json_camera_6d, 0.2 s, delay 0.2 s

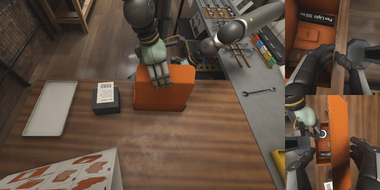R 75 -84 505, 36 53 77, -2 83 -56, 92, tips 0 -55 145, 23 53 147, 0 54 147, -23 53 147. L 136 -79 688, -54 46 71, -4 -85 52, 0, tips 0 11 144, 23 -3 144, 0 -4 145, -23 -5 146. Base. Camera 612, 2 -52 -86
{"right": {"position": [0.075, -0.084, 0.505], "rotation": [0.933, -0.187, -0.308, -0.020, 0.827, -0.563], "gripper": 0.092, "thumb": [0.000, -0.055, 0.145], "index": [0.023, 0.053, 0.147], "middle": [0.000, 0.054, 0.147], "ring": [-0.023, 0.053, 0.147]}, "left": {"position": [0.136, -0.079, 0.688], "rotation": [-0.841, -0.255, -0.477, -0.038, -0.852, 0.522], "gripper": 0.000, "thumb": [0.000, 0.011, 0.144], "index": [0.023, -0.003, 0.144], "middle": [0.000, -0.004, 0.145], "ring": [-0.023, -0.005, 0.146]}, "base": [0.000, 0.000, 0.000]}

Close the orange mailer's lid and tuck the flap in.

{"right": {"position": [0.078, -0.086, 0.509], "rotation": [0.934, -0.181, -0.308, -0.028, 0.822, -0.568], "gripper": 0.092, "thumb": [0.000, -0.055, 0.145], "index": [0.023, 0.053, 0.147], "middle": [0.000, 0.054, 0.147], "ring": [-0.023, 0.053, 0.147]}, "left": {"position": [0.136, -0.079, 0.688], "rotation": [-0.842, -0.255, -0.475, -0.037, -0.852, 0.522], "gripper": 0.000, "thumb": [0.000, 0.011, 0.143], "index": [0.023, -0.002, 0.144], "middle": [0.000, -0.003, 0.145], "ring": [-0.023, -0.004, 0.146]}, "base": [0.000, 0.000, 0.000]}
